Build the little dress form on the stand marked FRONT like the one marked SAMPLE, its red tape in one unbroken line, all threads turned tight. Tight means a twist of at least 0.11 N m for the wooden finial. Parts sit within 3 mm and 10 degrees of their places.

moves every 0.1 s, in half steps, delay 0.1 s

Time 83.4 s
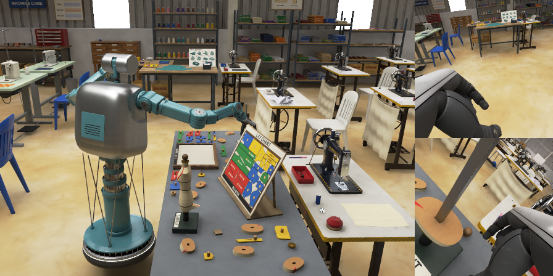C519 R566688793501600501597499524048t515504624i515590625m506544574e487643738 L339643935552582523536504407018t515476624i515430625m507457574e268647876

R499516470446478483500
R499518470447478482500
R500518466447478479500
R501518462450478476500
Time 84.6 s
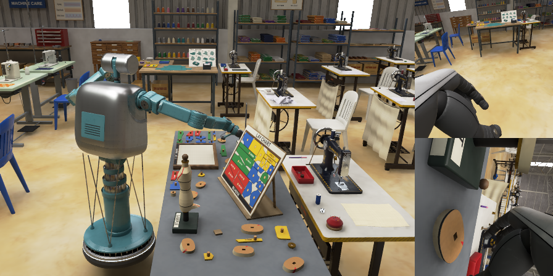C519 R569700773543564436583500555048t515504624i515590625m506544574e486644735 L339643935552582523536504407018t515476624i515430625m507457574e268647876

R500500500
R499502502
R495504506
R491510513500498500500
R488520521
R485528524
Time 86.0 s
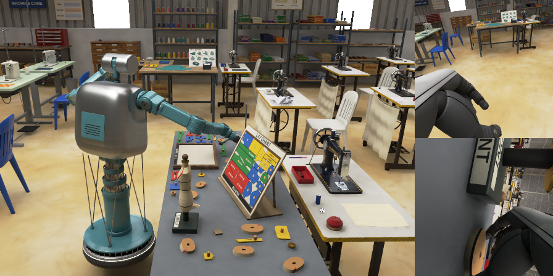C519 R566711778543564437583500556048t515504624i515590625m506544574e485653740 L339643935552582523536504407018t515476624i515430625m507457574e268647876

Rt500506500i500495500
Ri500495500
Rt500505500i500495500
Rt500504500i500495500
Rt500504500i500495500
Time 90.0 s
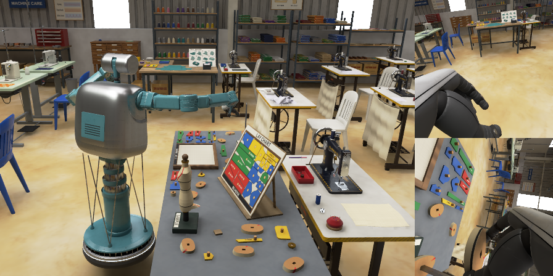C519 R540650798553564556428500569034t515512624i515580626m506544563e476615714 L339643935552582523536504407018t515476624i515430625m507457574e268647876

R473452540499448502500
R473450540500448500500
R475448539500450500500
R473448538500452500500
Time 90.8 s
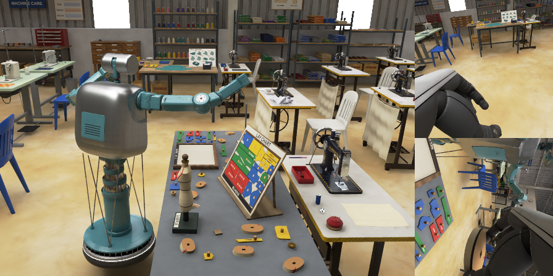C519 R527630814504564577400499506034t515512624i515580626m506544563e493625749 L339643935552582523536504407018t515476624i515430625m507457574e268647876

R491490508
hold
hold
hold
B500499500
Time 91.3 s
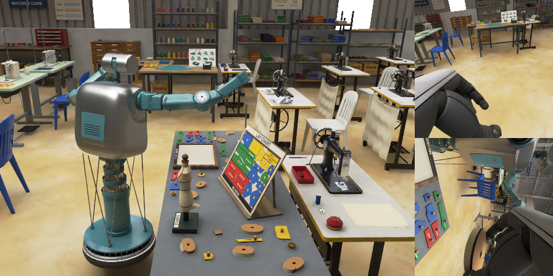C519 R525628815500564576400499501034t515512624i515580626m506544563e493623755 L339643935552582523536504407018t515476624i515430625m507457574e268648876

B504493500
Rt502513499m500501499 B512481501
B521468501
B527458501
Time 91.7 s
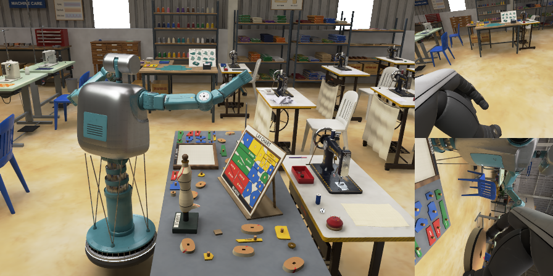C519 R531627816500564576400500501035t516512624i515580626m506545563e497623755 L344643935552582523536503407018t515476624i515430625m507457574e272647876

B529454501
R500500500 B528454501
B526459501
B520469501
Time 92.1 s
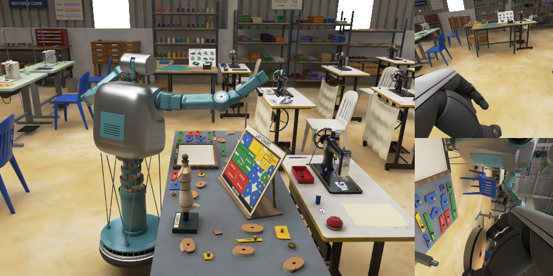C519 R555628818500565576400499500035t516512624i515580626m506545562e520623757 L368643937552582523536504407018t515476624i515430625m507457574e295648877

B512481501
hold
R494496498501500498500
hold
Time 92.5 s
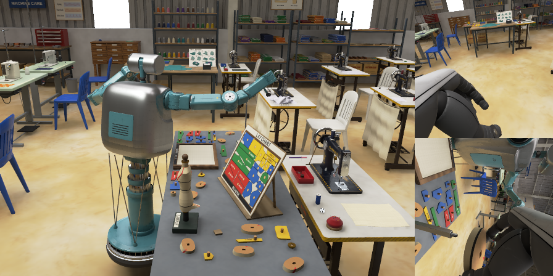C519 R564628819499564576400499500035t516512624i515580626m506545562e532623758 L377643937551583523537504407018t515476624i515430625m507457574e306648878

hold
Rt500513499
R500500500
hold
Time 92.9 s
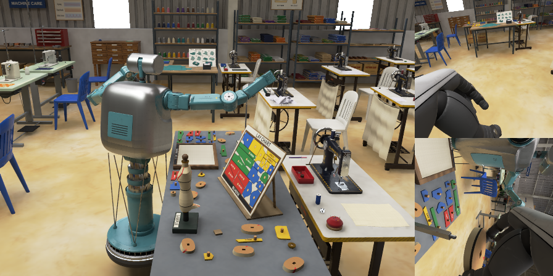C519 R563628819500564577400499500035t516512625i515580626m506545562e531623758 L375643937552582523536504407018t515476624i515430625m507457574e305648878

hold
R500504497
R500506494
R498512490
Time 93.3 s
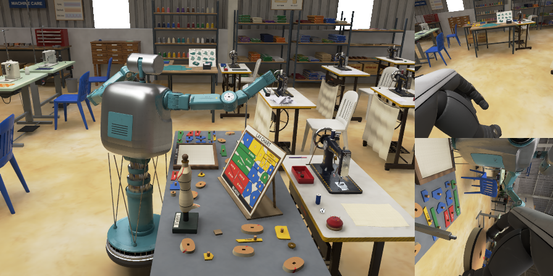C519 R563628819500564577400499500035t516512625i515580626m506545562e531623757 L376643937552582523536504407018t515476624i515430625m507457574e305647878

R498516487502500501500
R497522485
R499522486
R498518490
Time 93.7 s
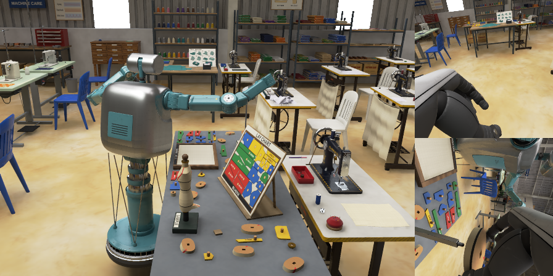C519 R562632816499564577400499500035t516512625i515580626m506545562e530625753 L376643937552582523536504407018t515476624i515430625m507457574e305647878

R498514493502500501500
R500512497
R501512498
R500512500t499513498
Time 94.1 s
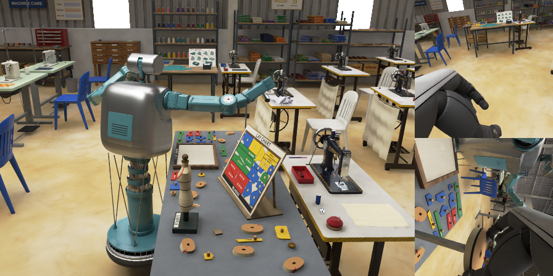C519 R562635815499563578400498500035t516512625i515580626m506545562e530626750 L375643937552582523536504407018t515476624i515430625m507457574e305648878

R500514500
R500518500
R500520500
R499526502t503512499
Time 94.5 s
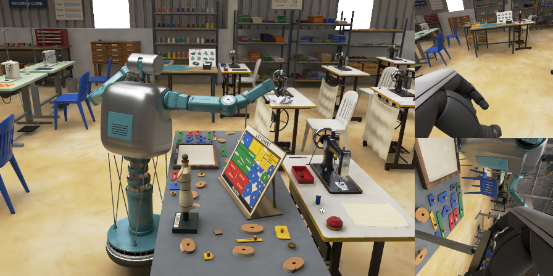C519 R562638815499563577400498500034t514513624i515579626m506545562e530627749 L376643937552582523536504407018t515476624i515430625m507457574e305647878

R499536502
R499558502
R500572500t501511499i501490498
R501584498t499509499i500492499m500500501
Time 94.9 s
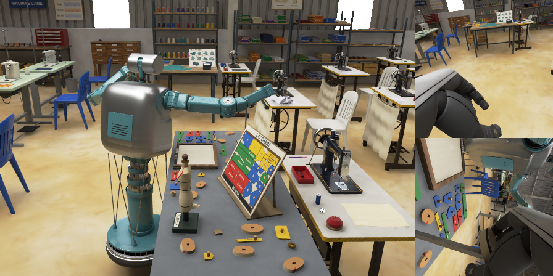C519 R561646815499562578400498500019t516523623i516568624m506546561e529629746 L375643937552582523536503407018t515476624i515430625m507457574e305648878

R506502502500500500500i500493499
R512506508502500501500t500509499 L512502505
hold
Rt499507499
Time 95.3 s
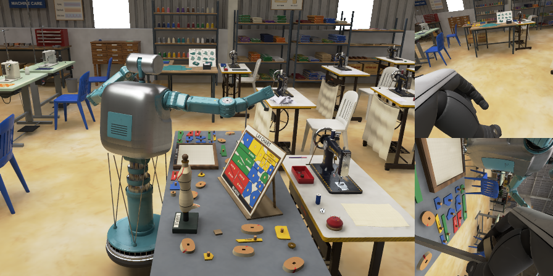C519 R561647813499561579400498500012t517526623i516560623m506547561e528629744 L375643937552582523536503407018t515476624i515430625m507457574e305648878

Rt498509498i500496499
hold
R503502503
hold
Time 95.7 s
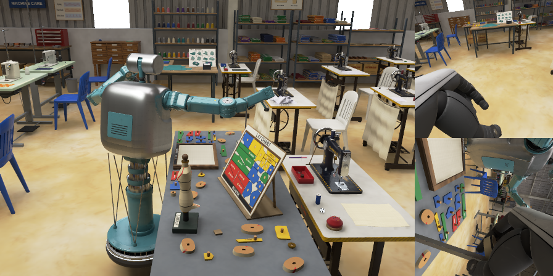C519 R561647813499561580400498500010t518528623i516558623m506547561e528629743 L375643937552582523536504407018t515476624i515430625m507457574e305647878

Rt498507499
hold
hold
R502500501
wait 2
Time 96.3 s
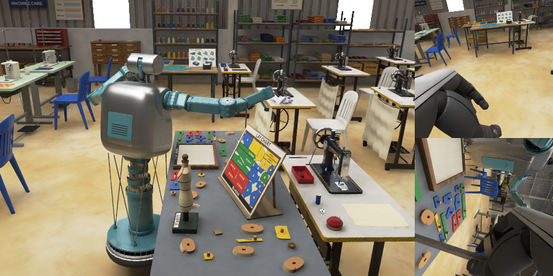C519 R561647813499561580400498500009t518528623i516558623m506547561e528628743 L375643937552582523536504407018t515476624i515430625m507457574e305647878

hold
R500500500
hold
hold
hold
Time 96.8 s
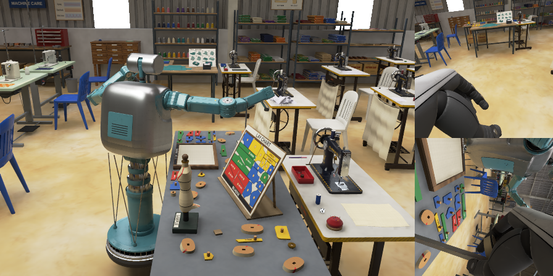C519 R561647813499561579400498500009t518529623i516559623m506547562e528628742 L375643937552582523536504407018t515476624i515430625m507457574e305647878

Rt498505499i500499500m500499501
Rt499501500m500500501
Rt500499500i500501500
Rt500499500i500501500
Rt500498500i500502500
Ri500502500
Rt498493500i499509501m500498503
Rt497485501i499516502m500496506
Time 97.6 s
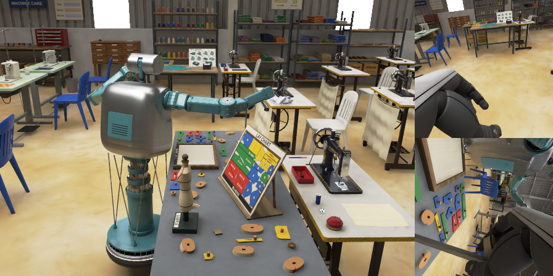C519 R561647812499561579400498500014t518525624i516562623m506547562e528628742 L375643937552582523536504407018t515476624i515430625m507457574e305647878

Rt496478500i499521502m500496509
Rt497476499i500520501m500499509
Rt499490500i500513500m500500508
Rt500499500i500507500m500501509
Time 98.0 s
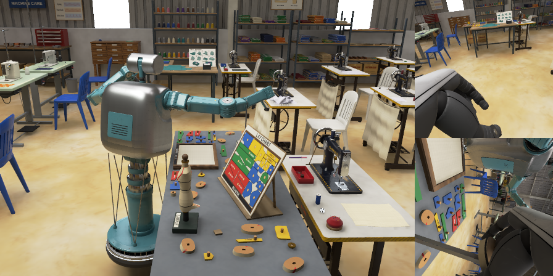C519 R561646812499561580400498500048t514501624i515586626m506542569e528628742 L375643937552582523536504407018t515476624i515430625m507457574e305647878

Rm500501509
Rm500502509
Rm500503509
hold
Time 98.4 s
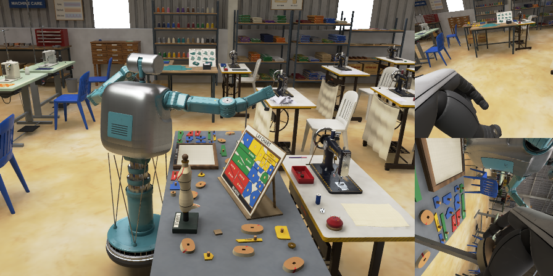C519 R561646812499560580400498500048t515503624i515590626m506542574e528628742 L375643937552582523536504407018t515476624i515430625m507457574e305647878

Rm499503507
hold
Rm499502505
Rm500502504
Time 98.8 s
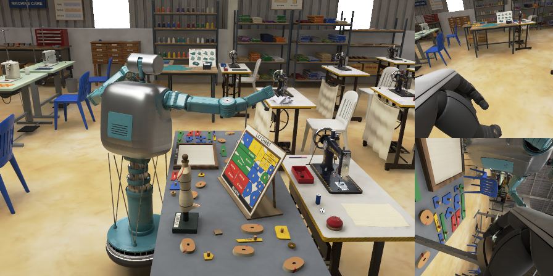C519 R561646812499560580400498500049t515503624i515590626m506543576e528628742 L375643937552582523536504407018t515476624i515430625m507457574e305647878

R502514513
R503514515m500502503
R502512513m500501504
R502510510
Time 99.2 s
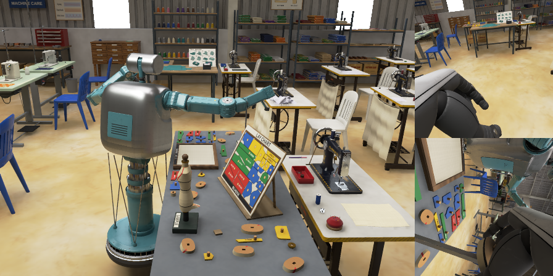C519 R561646812499560580400498500049t515503624i515590626m506544575e528628743 L375643937552582523536504407018t515476624i515430625m507457574e305647878

R502510507m500500504
R502508507
R502504507
R502502507500500500500m500499503
R502500507
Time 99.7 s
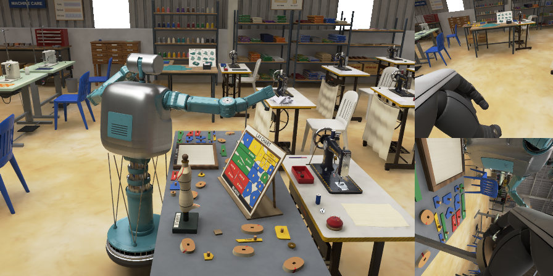C519 R562646812499560580400498500049t515503624i515590626m506544576e528628743 L375643937552582523536504407018t515476624i515430625m507457574e305647878

R502498507m500499502
R503496505m500499501
R502494504m500499500
R500492503
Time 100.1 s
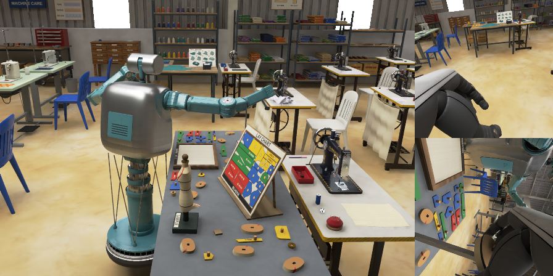C519 R562645812499560580400498500049t515503624i515590626m506543577e528628744 L375643937552582523537504407018t515476624i515430625m507457574e305647878

R502490501m500500498
R502486504498500499500m500501498
R502484507496500499500m500501498
R502484510494500498500
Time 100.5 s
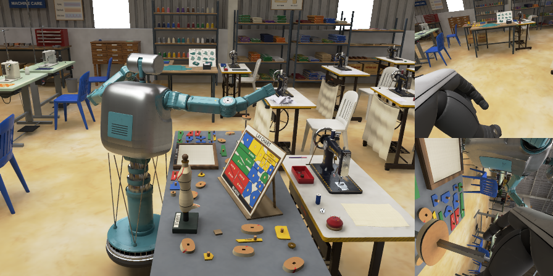C519 R562642813499561580400498500049t515503624i515590626m506543575e529628745 L375643937552582523536504407018t515476624i515430625m507457574e305647878

R502484510494500498500
R502488507496500499500
R502492504497500500500
R502496501
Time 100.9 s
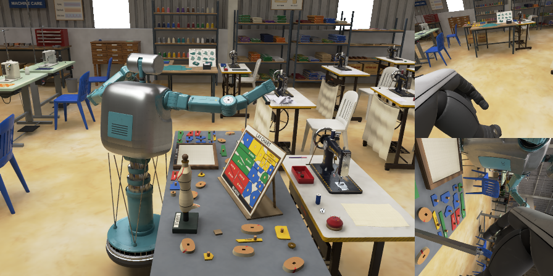C519 R563639815500564577400500500049t515503624i515590626m506544575e530627749 L375643937552582523536504407018t515476624i515430625m507457574e305647878

hold
hold
R496492499498498499500
R493482499
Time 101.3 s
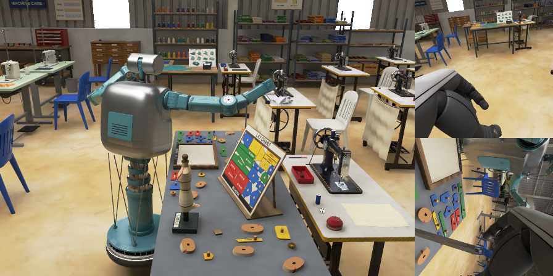C519 R563639815500564577400499500049t515503624i515590626m506544575e530627750 L375643937552582523536504407018t515476624i515430625m507457574e305647878

R482472509496492499500
R473468519492486501500e504482529
R468470528489484501500e504468529
R466474531490484499500t500501500i500501500e503462524
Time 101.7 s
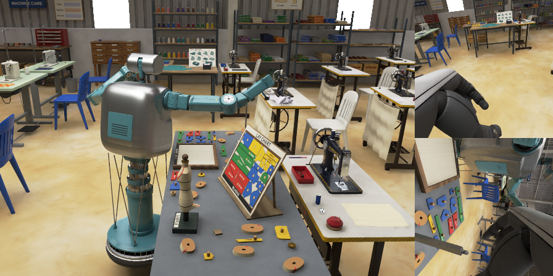C519 R559634816496567574400500494049t515503624i515590626m506544575e530625753 L375643937552582523537504407018t515476624i515430625m507457574e305647878

R460476534488482498500t500505500i500497500m500500499e502458525
R454474539486478498500t500501500i500499500m500500499e500452531
R443472546484476497500m500499500e496452539 Le500498500
R432472552483476496500m500500501e492456543
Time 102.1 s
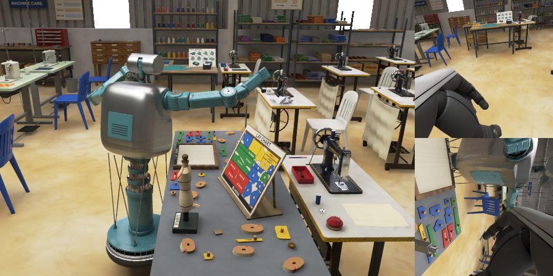C519 R551628824487573567402500481045t515506624i515589626m506544574e531616759 L376643937552582523537504407018t515476624i515430625m507457574e305647878

R424476556483476496500e491464545
R418476556485476496500e490468546
R412480554488478495500e492476546
R409482551488482495500
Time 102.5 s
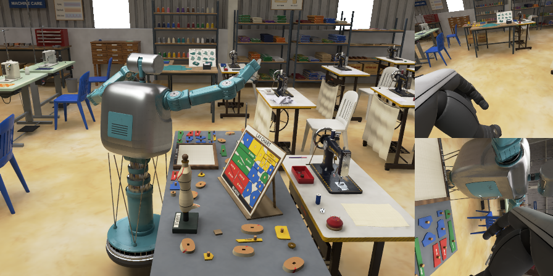C519 R535623835479581554407500464047t515504624i515589626m506544575e529608769 L375643937552582523537504407018t515476624i515430625m507457574e305647878

R407486547490486497500
R407488542494488498500
R413492534496492499500
R425496526
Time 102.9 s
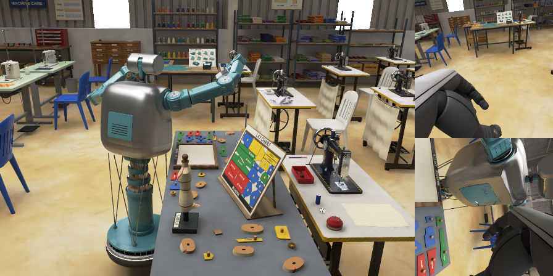C519 R515620844476586545412500453047t515504624i515589626m506544575e527604777 L375643937552582523537504407018t515476624i515430625m507457574e305647878

R446498517500498500500
R467498511
R485498505
hold
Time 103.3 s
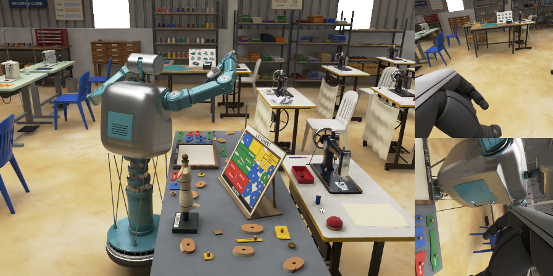C519 R503619849476587544412500452047t515504624i515589626m506544575e526603779 L375643937552582523536504407018t515476624i515430625m507457574e305647878

hold
hold
B499500500
B495498500
B490496500
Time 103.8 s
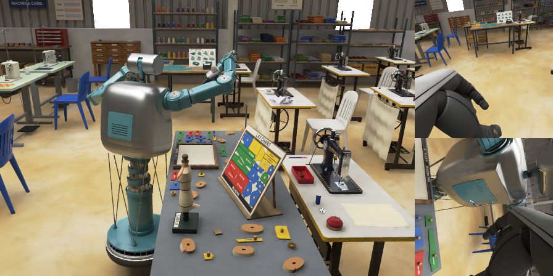C519 R502619849475586544412500452047t515504624i515589626m506544575e526603779 L375643937552582523536504407018t515476624i515430625m507457574e305647878

B484495500
R500500497 B479493500
B474491500
B469490500
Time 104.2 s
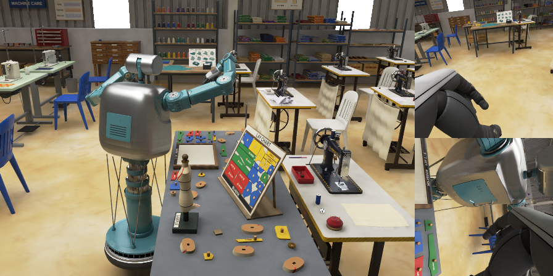C519 R501619842475586544412500452047t515504624i515589626m506544575e525603773 L374643931552582523536503407018t515476624i515430625m507457574e304647871

B465488499
B460486499
B456485500
B452484500
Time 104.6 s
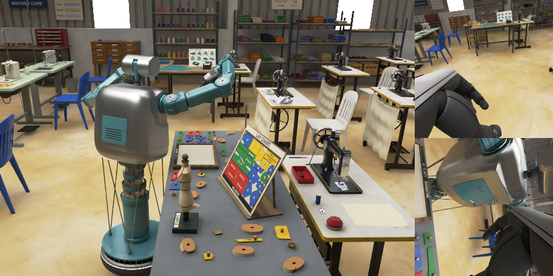C519 R498619826476586544412500452047t515504624i515589626m506544575e523603757 L372643915552582523536503407018t515476624i515430625m507457574e302647856

B448482499
B444481499
B441480500
B439479500
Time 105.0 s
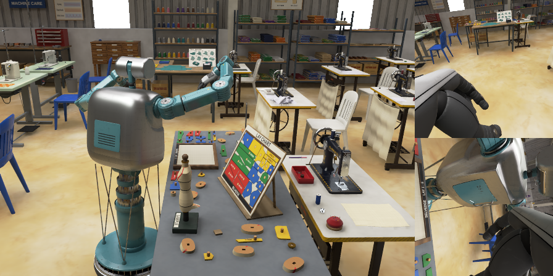C519 R494619803476586544412500452047t515504624i515589626m506544575e518603733 L368643892552582523536503407018t515476624i515430625m507457574e298647832

B437479499
B435478499
B433477499
B431477499
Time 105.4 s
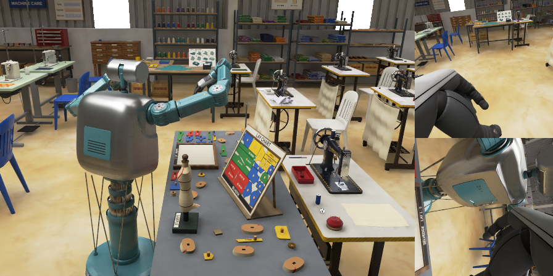C519 R490619774476586544412500452047t515504624i515589626m506544575e513603704 L363643863552582523536504407018t515476624i515430625m507457574e293647804

B430477499
B430476500
B431476500
B431477499
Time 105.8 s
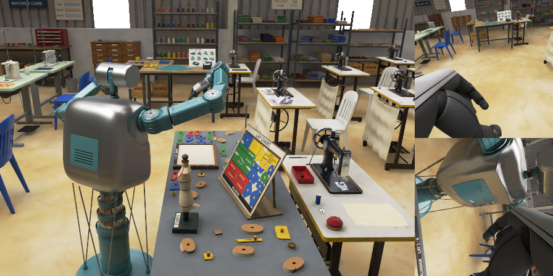C519 R484619742476586544412500452047t515504624i515589626m506544575e508603672 L358643831552582523536504407018t515476624i515430625m507457574e287647772

B432477499
B433477499
B434478500
B436478500
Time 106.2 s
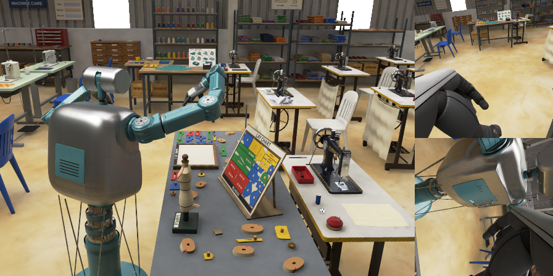C519 R479619710476586544412500452047t515504624i515589626m506544575e502603641 L353643800552582523536504407018t515476624i515430625m507457574e282647741

B439479499
B442480499
B445481499
B448483500
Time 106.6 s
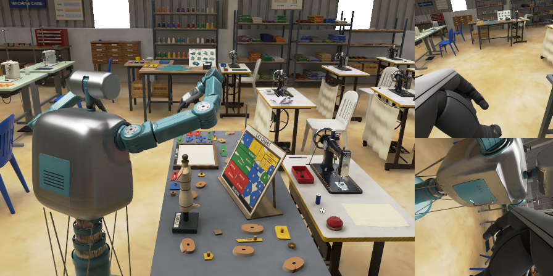C519 R474619682476586544412500453047t515504624i515589626m506544575e497603612 L348643772552582523535504407018t515476624i515430625m507457574e277647713

B452484500
B456485500
B460486499
B464488499
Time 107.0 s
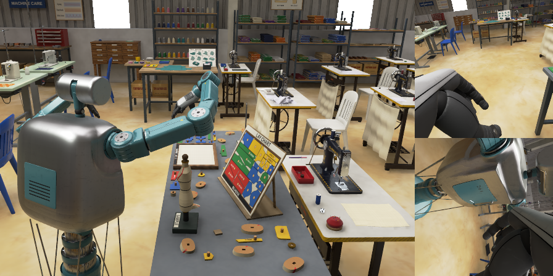C519 R470619659476586544412500453047t515504624i515589626m506544575e493603590 L344643749552582523535504407018t515476624i515430625m507457574e273647691

B469490500
B475492500
B480493500
B485494500
